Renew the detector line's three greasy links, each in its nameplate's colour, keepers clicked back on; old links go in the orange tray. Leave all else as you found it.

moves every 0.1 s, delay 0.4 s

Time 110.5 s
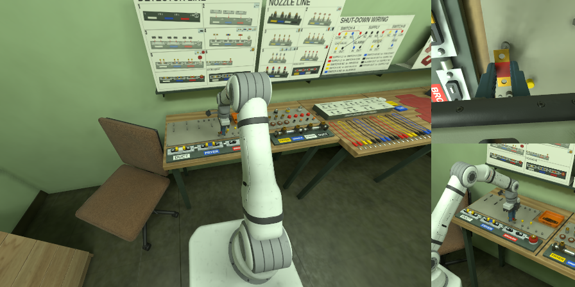C546 R518653417500600500479500598019e529545337

R523506482
R512506491
R504502497
hold
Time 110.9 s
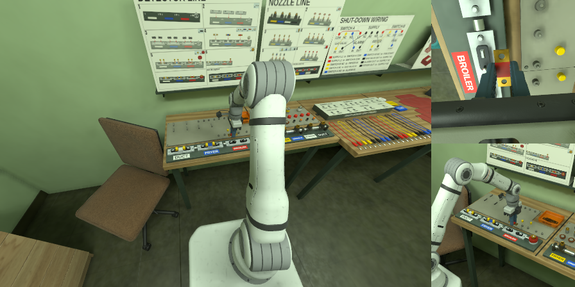C546 R534650405500600501480499598019e537537328

hold
R500506500
R500511500
R500511500
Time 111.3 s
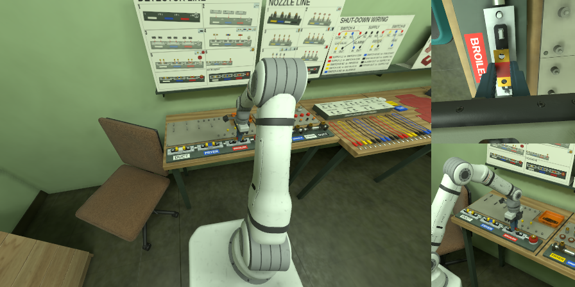C546 R539651401500600500480500598019e538536327

R500508500
R500506500
R500504500500500500510
R500502500500500500508
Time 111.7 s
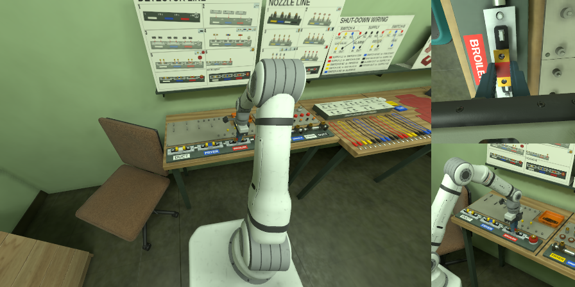C546 R539654401500600500480500598019e538537328

hold
hold
hold
hold
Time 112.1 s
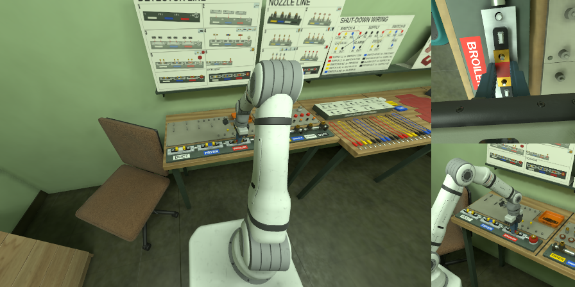C546 R539656401500600500480500598019e538538330

R500495500
R500491501
R500486504500500500497
R500485511
R500489525
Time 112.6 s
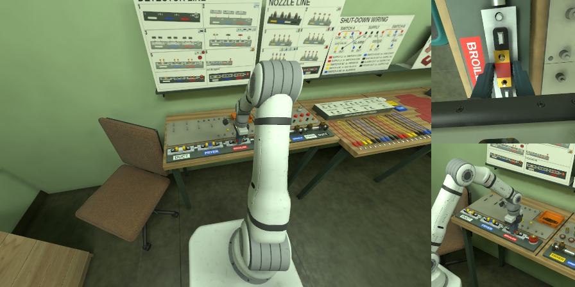C546 R539657401500600500480500598027e538538329

R499494538
R499499546500499500500
R500500549
R500503549
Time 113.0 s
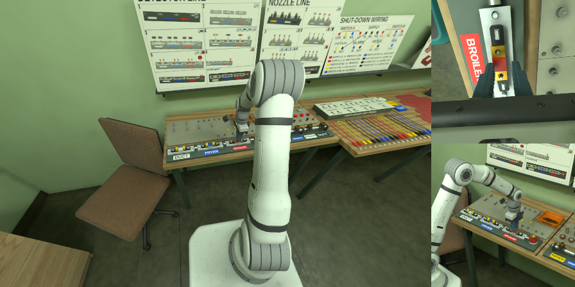C546 R539651405500600500480500598024e538539330

R500507546
R499512534
R500515521
R500510509
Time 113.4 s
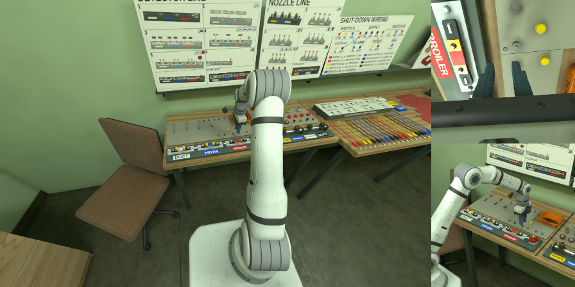C546 R538650424500600500480500598024e538551343

hold
hold
hold
R499506500
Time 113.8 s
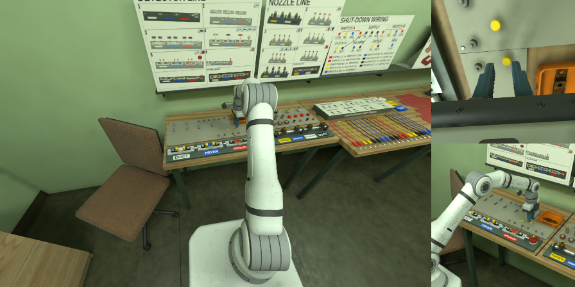C546 R538656437500600500480501598024e538561351

R499511499
R499512499
R500508500
R500506500
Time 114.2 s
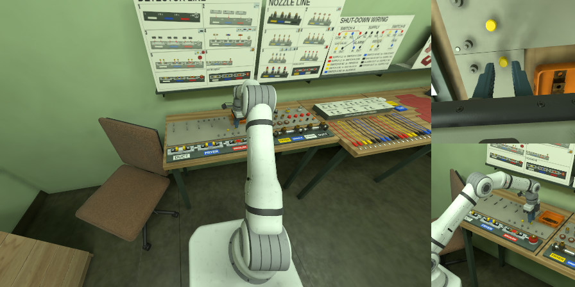C546 R538656437500600500480500598024e538561351

R500504500
hold
hold
R500500500500499500476
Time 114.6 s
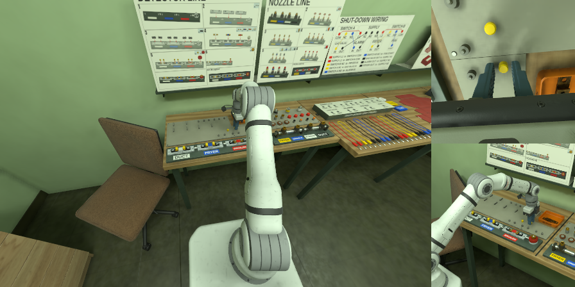C546 R538660437500600500480500598024e538563353

hold
hold
hold
hold
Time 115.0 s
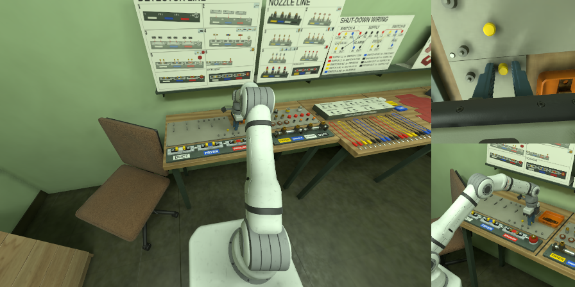C546 R538661437500600500479500598024e538563353

hold
hold
hold
R500496499
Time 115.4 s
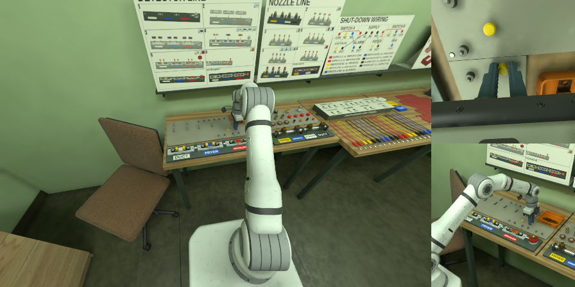C546 R538661437500600500479500598013e538563353

R500491498
R501485496
R502481492
R503478480
R505478468
R507481459
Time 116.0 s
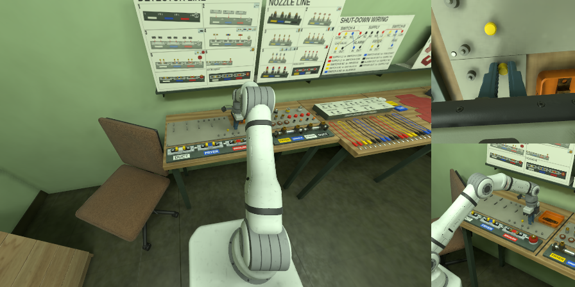C546 R538659437500600500479500598013e538561351

R508487454
R507493452
R507496454
R506498462
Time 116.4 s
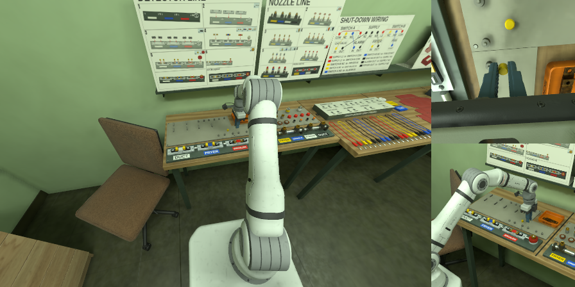C546 R540650427500600501479499598013e539548341

R505500473
R502501485
hold
hold
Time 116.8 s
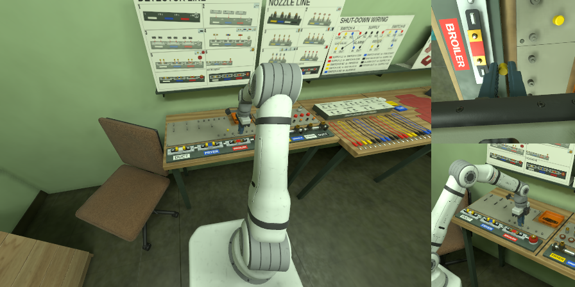C546 R543647408500600501479499598013e540537328

hold
hold
R500506500
R500513500
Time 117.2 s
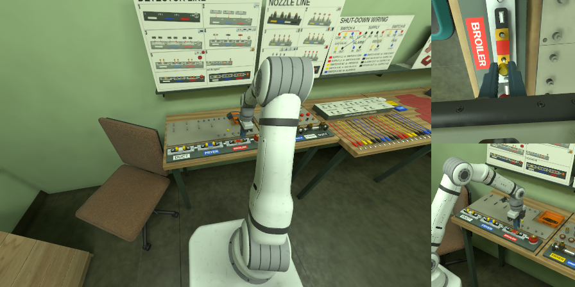C546 R544648402500600500479500598013e540535326

R500514500
R500511500
R500508500
R500508500
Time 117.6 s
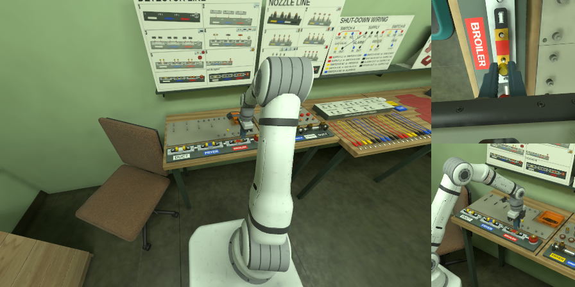C546 R544649402500600500479500598013e540536327

R500509500
R500509500
R500510500
R500508500
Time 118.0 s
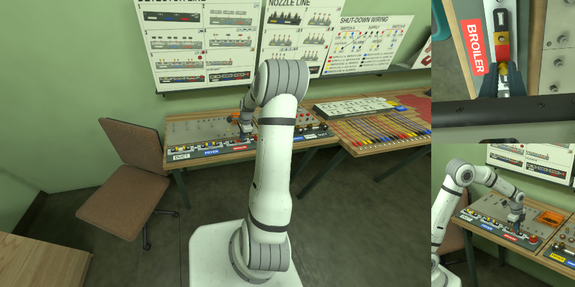C546 R544654402500600500479500598013e540538329

R500503500
R500498499
R500497499
hold
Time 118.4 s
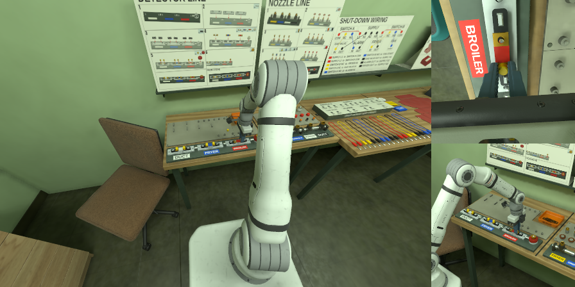C546 R544655403500600501479499598013e540538330

hold
hold
R500498500
R500497500
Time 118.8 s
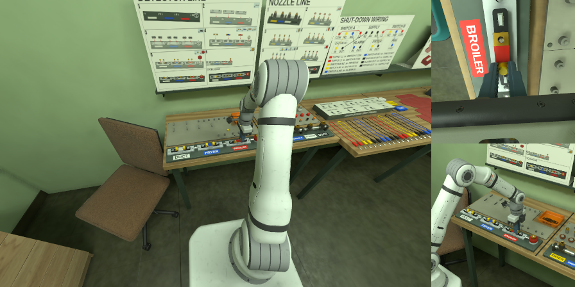C546 R544654402500600500479500598013e540537329

hold
hold
hold
R500502500
R500505500500501500510
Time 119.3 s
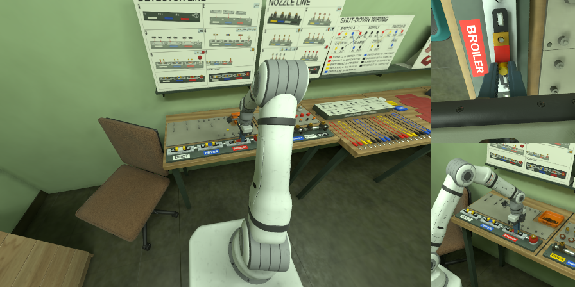C546 R544653402500600500479500598013e540537328

R500505500500501500509
hold
hold
hold
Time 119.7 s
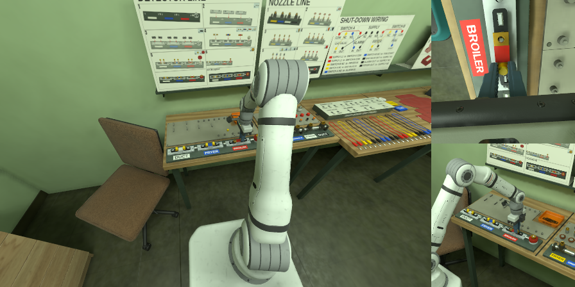C546 R544654402500600500479500598013e540538329

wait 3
R500495500
R500491500500500500503
R498488503
R495489509
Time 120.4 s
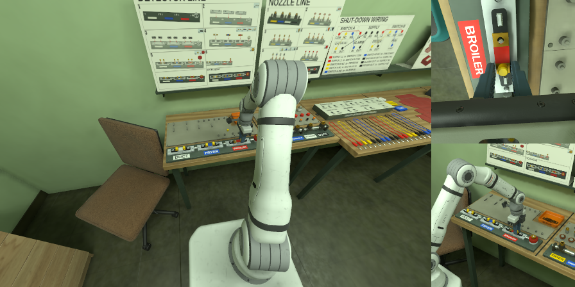C546 R544655402500600500480500598022e540538329

R487492521
R480497531
R476500538
R475502540
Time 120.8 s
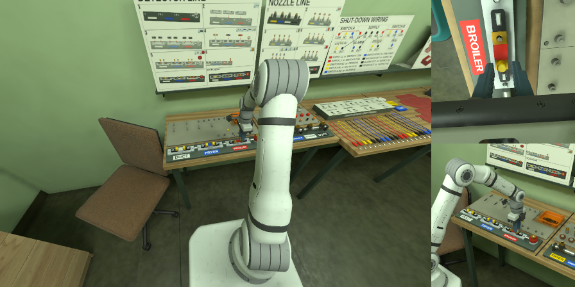C546 R543651404500600500480500598025e540537328

R475504540
R476508538
R483512529
R490515517
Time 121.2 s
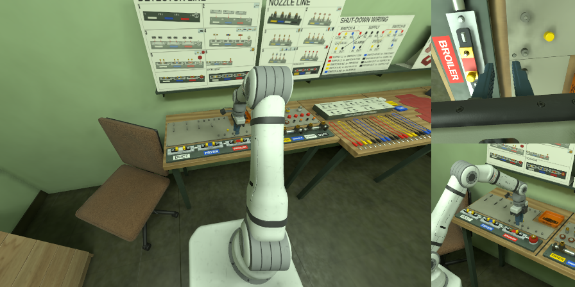C546 R533650419500600500480500598025e536545338

R496510507
hold
hold
R500500500
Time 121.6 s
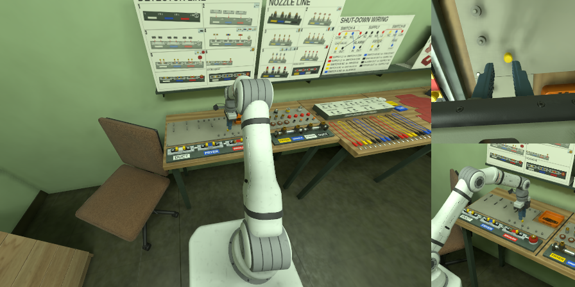C546 R525655431500600500480501598025e532556347

R500501500
R500506500
R500510499
R500511500
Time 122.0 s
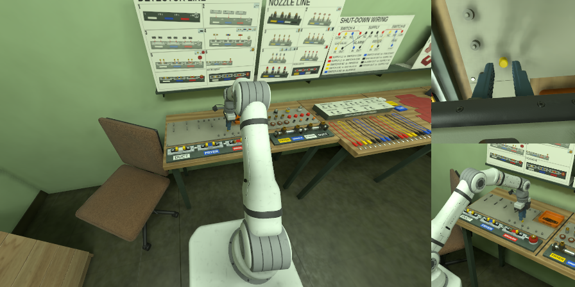C546 R525656432500600500480500598025e532557348

R500509500
R500506500
R500503500
R500501500
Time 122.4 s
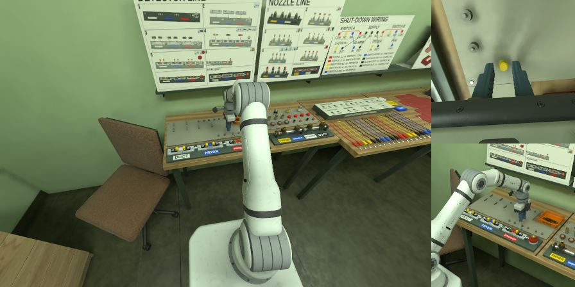C546 R525659432500600500480500598025e531558349

R500500500500499501475
hold
R501500500500500500500
hold
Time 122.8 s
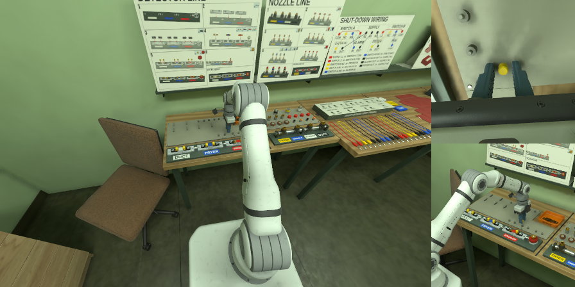C546 R525661432500600500480500598025e531559350

hold
hold
hold
hold
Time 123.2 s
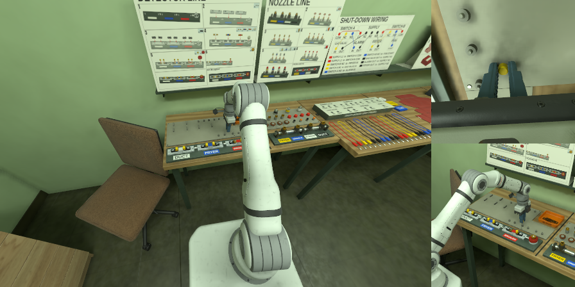C546 R525661432500600500479500598013e532559350

R500495499
R500489498
R502481493
R504477486
R508476471
R511478458
R514484450
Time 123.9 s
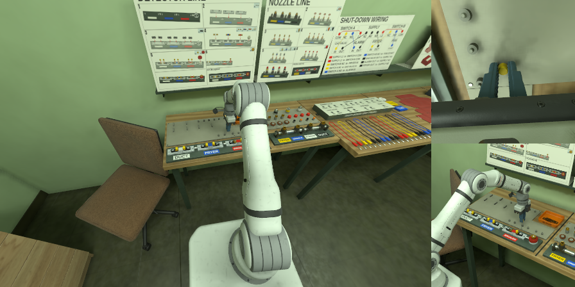C546 R525658431500600500479500598013e532556347

R514490449
R512496456
R509499466
R505501482
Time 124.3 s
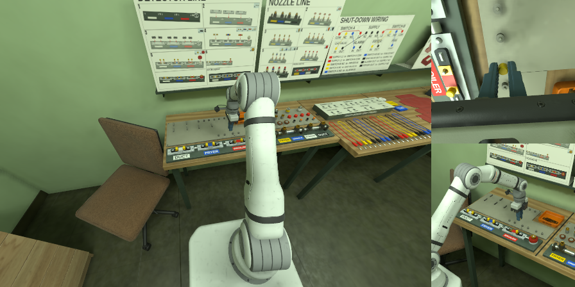C546 R529649418500600501479499598013e534542334

R502501494
hold
hold
R500506500
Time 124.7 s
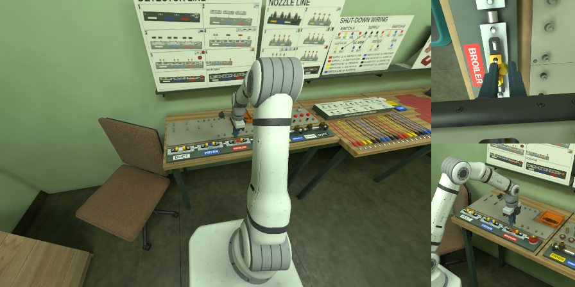C546 R534647401500600500479500598013e536534325

R500512500
R500514500
R500511500
R499509500
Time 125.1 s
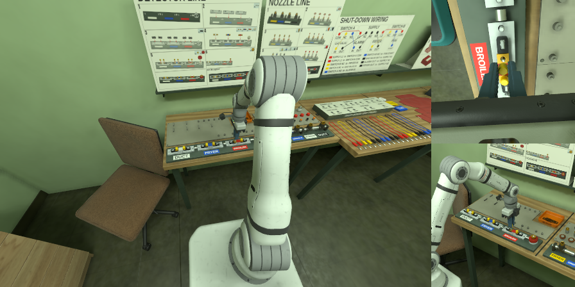C546 R534648400500600500479500598013e536535325

R499508500
R500508500
R500509500
hold
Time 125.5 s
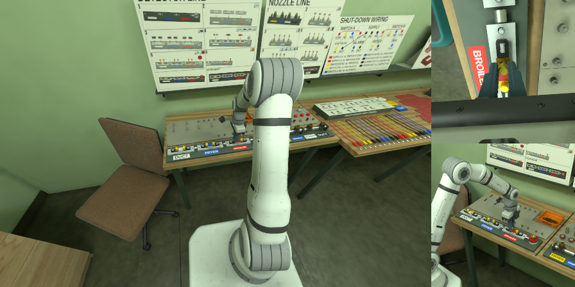C546 R534653400500600500479500598013e536537328

hold
R500503500
R500498499
R500497499
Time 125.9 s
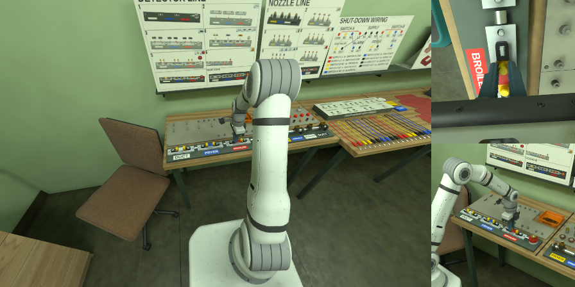C546 R534655401500600500479500598013e536537329

hold
R500498500
hold
hold
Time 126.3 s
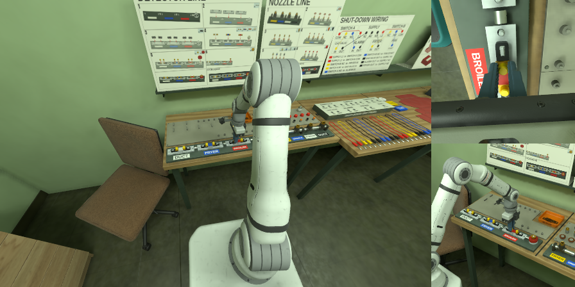C546 R534654400500600500479500598013e536537327

R500501500
R500503500500500500510
R500503500500500500509
hold
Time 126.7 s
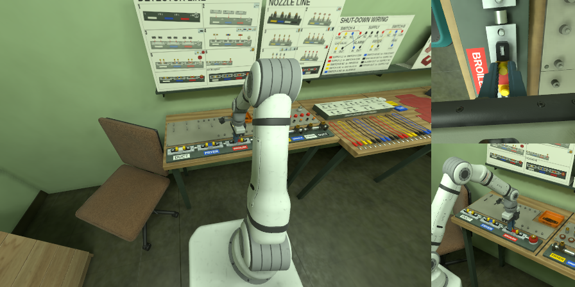C546 R534654400500600500479500598013e536537328

hold
hold
hold
hold
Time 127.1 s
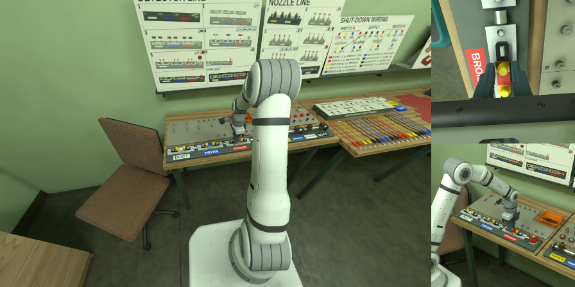C546 R534655400500600500479500598022e536537328

hold
R500495500
R500489500500500500540
R500480500500500500540
R500472499500500500540
R501460496500500500540
R502452491500500500540
R505456478500500500540
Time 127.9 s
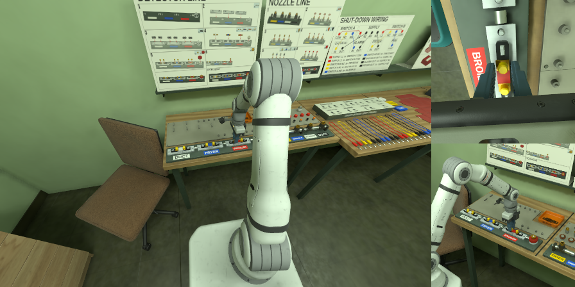C546 R534652400500600500479500598022e536535326

R507467466500500500540
R508481463500500500540
R507491468499500500540
R504498482
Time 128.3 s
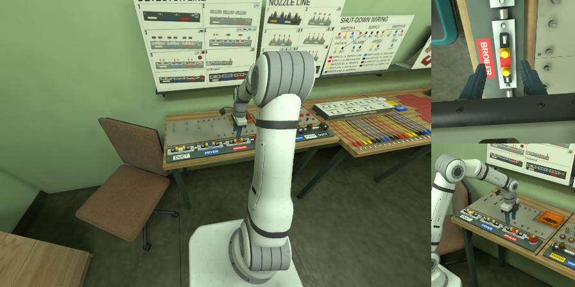C546 R535634398500600500479500598057e537528314

hold
hold
hold
hold
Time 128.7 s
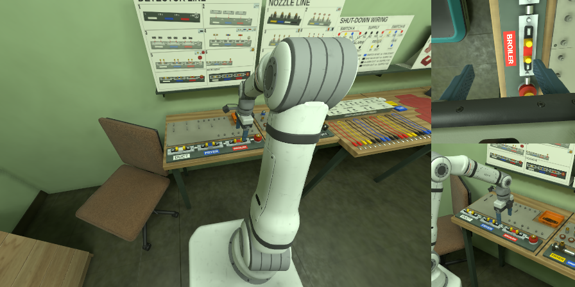C546 R538627384500600500479500598093e538523302

hold
hold
hold
hold
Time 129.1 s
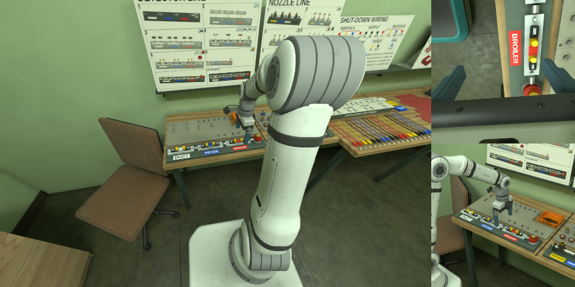C546 R538627383500600500479500598110e538523302

hold
hold
hold
hold
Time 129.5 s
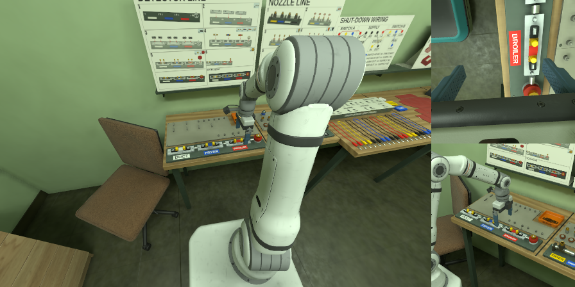C546 R538627383500600500479500598110e538523302

hold
hold
hold
hold
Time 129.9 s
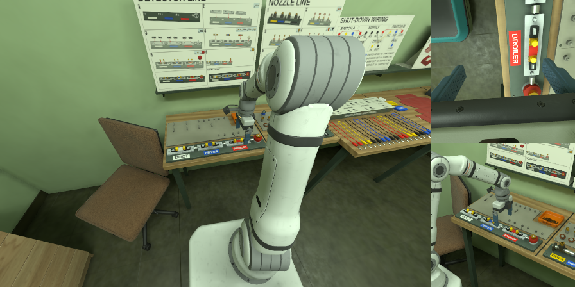C546 R538627383500600500479500598110e538523302

done
